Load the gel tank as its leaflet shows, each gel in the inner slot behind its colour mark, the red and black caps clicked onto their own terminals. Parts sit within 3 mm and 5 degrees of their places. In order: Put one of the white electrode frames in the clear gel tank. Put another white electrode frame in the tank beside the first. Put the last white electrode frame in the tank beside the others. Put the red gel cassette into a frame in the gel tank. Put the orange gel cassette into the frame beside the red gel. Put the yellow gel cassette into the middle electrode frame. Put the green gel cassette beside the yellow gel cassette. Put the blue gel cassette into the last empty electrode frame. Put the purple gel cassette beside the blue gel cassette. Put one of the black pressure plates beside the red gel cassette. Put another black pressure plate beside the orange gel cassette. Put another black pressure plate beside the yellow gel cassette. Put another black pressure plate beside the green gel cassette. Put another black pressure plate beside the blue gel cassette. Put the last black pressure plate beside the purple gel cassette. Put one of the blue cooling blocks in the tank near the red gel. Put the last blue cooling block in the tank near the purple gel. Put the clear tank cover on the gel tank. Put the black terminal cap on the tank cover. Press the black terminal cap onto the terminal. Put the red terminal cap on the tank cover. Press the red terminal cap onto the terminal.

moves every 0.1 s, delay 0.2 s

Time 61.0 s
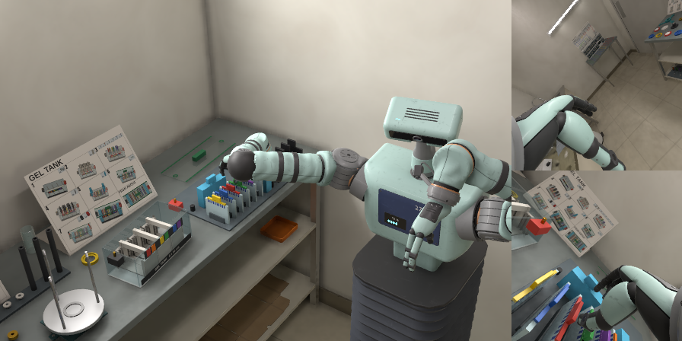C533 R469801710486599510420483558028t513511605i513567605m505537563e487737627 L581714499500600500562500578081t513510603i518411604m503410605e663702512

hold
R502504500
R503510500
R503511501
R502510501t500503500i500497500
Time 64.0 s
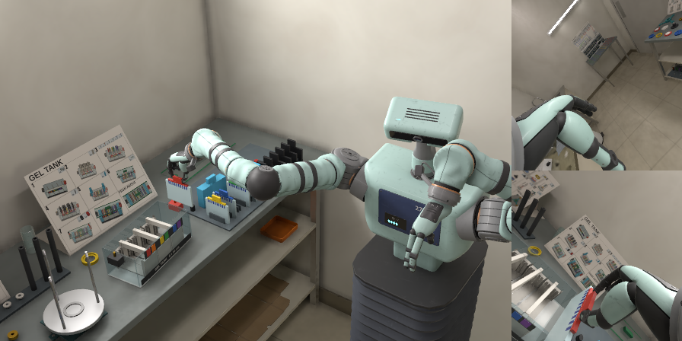C533 R431772669486599509417483553020t512517604i513561605m505538553e501732597 L581714499500600500562500578081t513510603i518411604m503410605e663702512

R464492464500498500500
R464492465499497500500
R464492466
R465494466500498501500
R469504471500498501500
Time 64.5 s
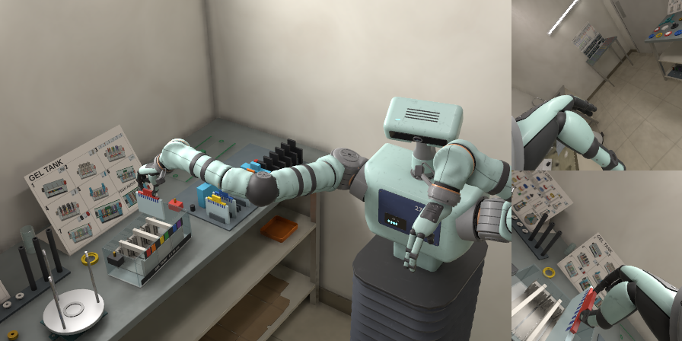C533 R409769646486599509415484550020t512517604i513561605m505538553e500737597 L581714499500600500562500578081t513510603i518411604m503410605e663702512

R475513477
R485520486499499501500e494513509
R494523494
R499518499
R502511500
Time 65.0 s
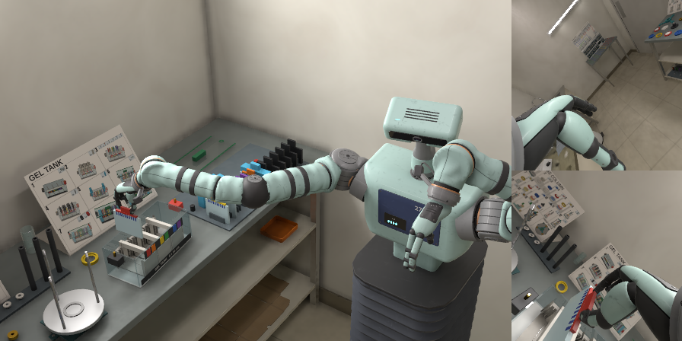C533 R395776632486599509414483548020t512517604i513561605m505538553e494743604 L581714499500600500562500578081t513510603i518411604m503410605e663702512

R502504501
R502500501
hold
hold
hold
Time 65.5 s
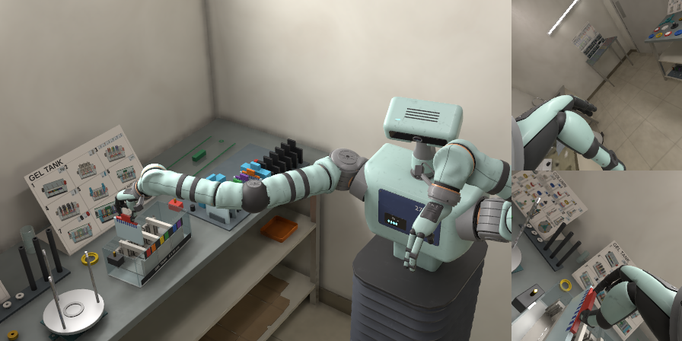C533 R395781632485599508414483548020t512517604i513561605m505538553e494747604 L581714499500600500562500578081t513510603i518411604m503410605e663702512

hold
hold
R502497501
hold
hold
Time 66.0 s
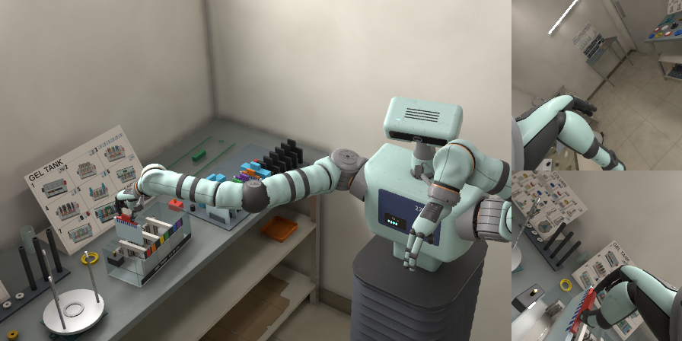C533 R395780632485599508414483548020t512517604i513561605m505538553e494747604 L581714499500600500562500578081t513510603i518411604m503410605e663702512

hold
R502501501t502512498
R501504501499500499500
R500510501
R501516501
R502517500
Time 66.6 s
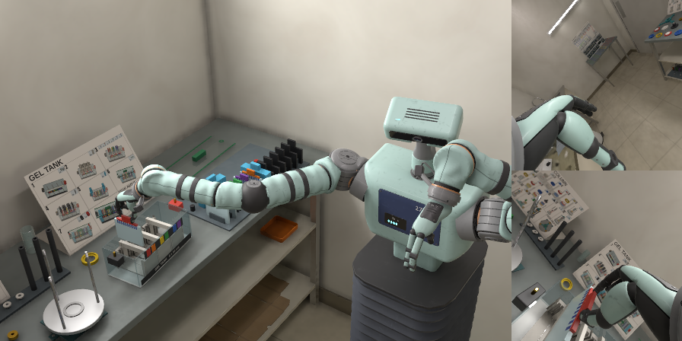C533 R395782632486599508414484548020t513517605i513561605m505538553e494747604 L581714499500600500562500578081t513510603i518411604m503410605e663702512

R502515501
R502511501
R502507500
R502505500
R502505500
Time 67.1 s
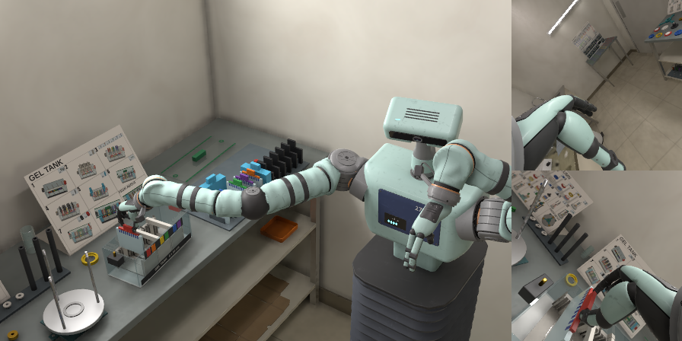C533 R395792632486599507414484548020t513517605i513561605m505538553e494753604 L581714499500600500562500578081t513510603i518411604m503410605e663702512

hold
hold
hold
R502507501499499500500
R502516501499498499500
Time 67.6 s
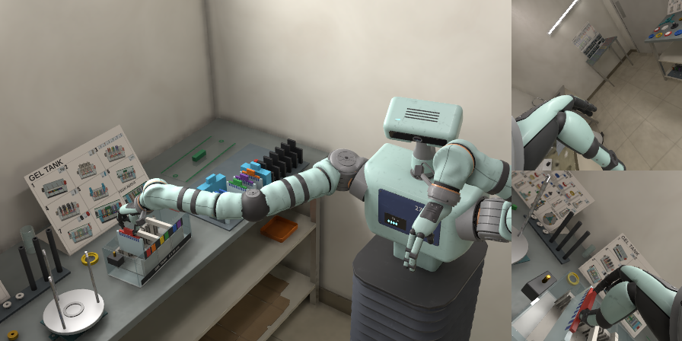C533 R395794632486599507414484548020t513517605i513561605m505538553e494755604 L581714499500600500562500578081t513510603i518411604m503410605e663702512

R501521501
R501523501
R502520501
R502513500t500508498i501492498e500507502
R502506500t500503500i500497500e500502501
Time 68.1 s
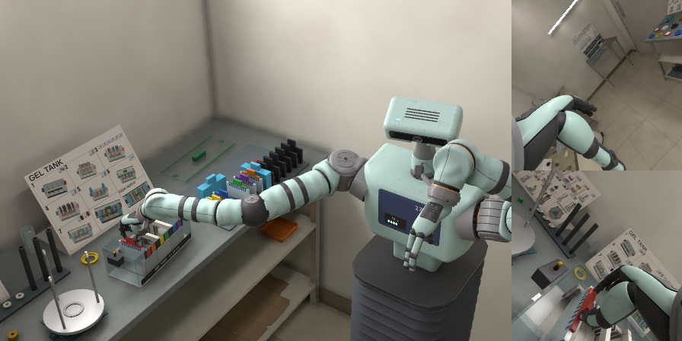C533 R395805632487599506413486547020t513517605i513561605m505538553e494760605 L581714499500600500562500578081t513510603i518411604m503410605e663702512

R502501500t500499500i500501500
Rt500499500
Rt500498500i500502500
Rt500498500i500502500
Rt500496500i500505500m500500501
Rt500497500i500504500m500499505
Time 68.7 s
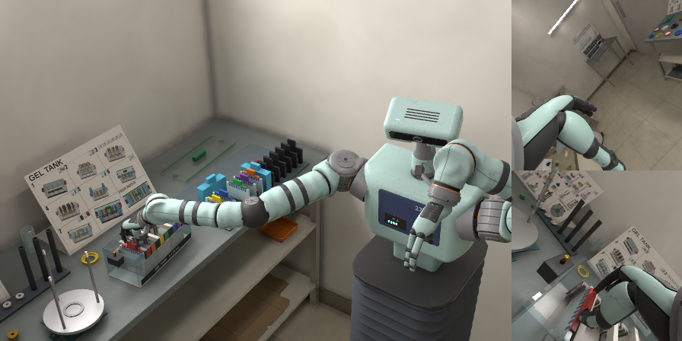C533 R395808632487599506413486547023t513515605i512563605m505538553e494762605 L581714499500600500562500578081t513510603i518411604m503410605e663702512

Rm500498506
Rm500499506
Rm500500505
R502492501
R502479501
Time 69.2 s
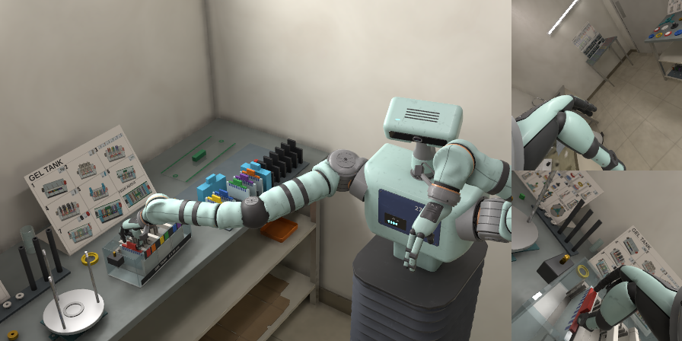C533 R395808632487599506413486547028t513511605i512567605m505536558e494762605 L581714499500600500562500578081t513510603i518411604m503410605e663702512

R501465500m500500501
R502454500m500500501
R502447501
R502445501
R505448504e501468503
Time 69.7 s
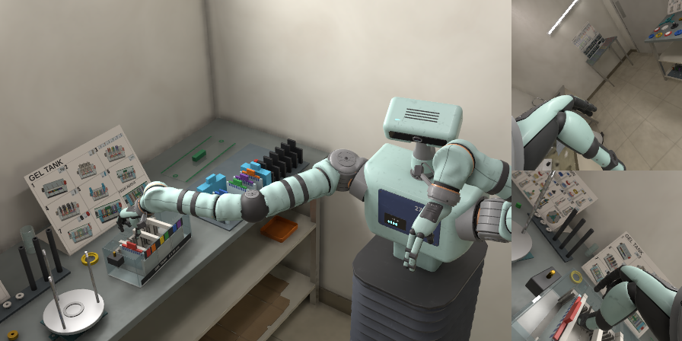C533 R395794632487599506413486547028t513511605i512567605m505536562e494754604 L581714499500600500562500578081t513510603i518411604m503410605e663702512

R513453511
R522462521
R530480530500501500500
R536497535500502499500
R537507536500502499500
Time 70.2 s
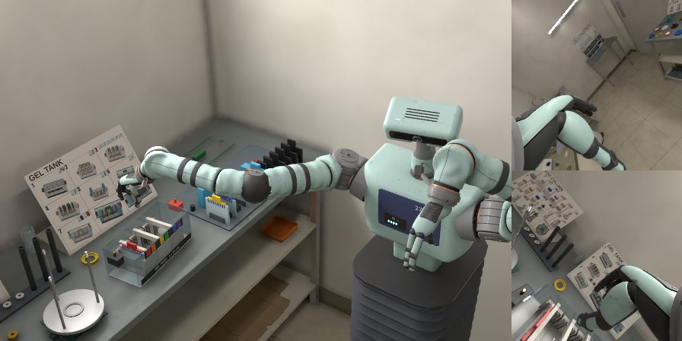C533 R400769638487599506413486547028t513511605i512567605m505536562e496737603 L581714499500600500562500578081t513510603i518411604m503410605e663702512

R537511536500502499500
R537512537500502499500e504493497
R537512537500502499500
R537512537500502499500
R537511537500502498500
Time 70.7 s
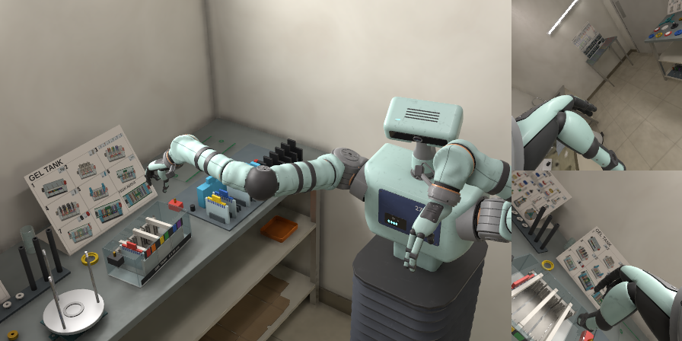C533 R416771656487599506414486549028t513511605i512567605m505536562e500732599 L581714499500600500562500578081t513510603i518411604m503410605e663702512

R537511537
R537511537500502499500
R537511537500502499500
R537511537500502499500
R537511536500502499500
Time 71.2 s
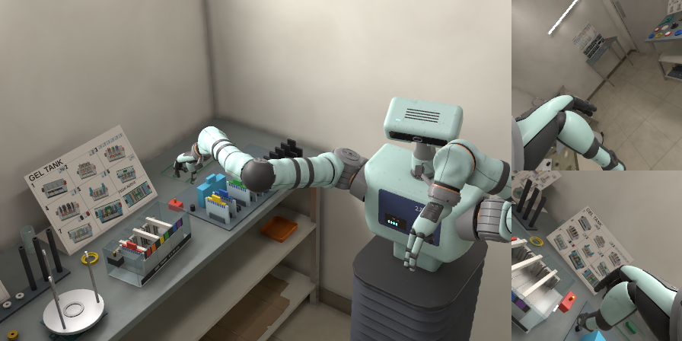C533 R438779679489599506415488552028t513511605i512567605m505536562e498730604 L581714499500600500562500578081t513510603i518411604m503410605e663702512

R537511536
R536511536499502499500
R537511537
R537511537500502499500
R537511536
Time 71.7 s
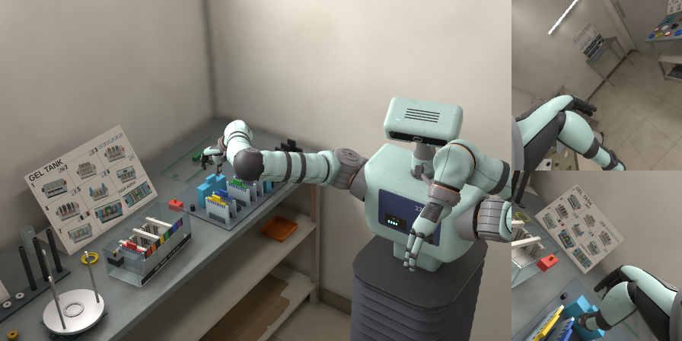C533 R457786700491599505417489555028t513511605i512567605m505536562e491729618 L581714499500600500562500578081t513510603i518411604m503410605e663702512

R537511535500502499500
R536511536
R536510536500501500500
R534511533500502500500
R526513525
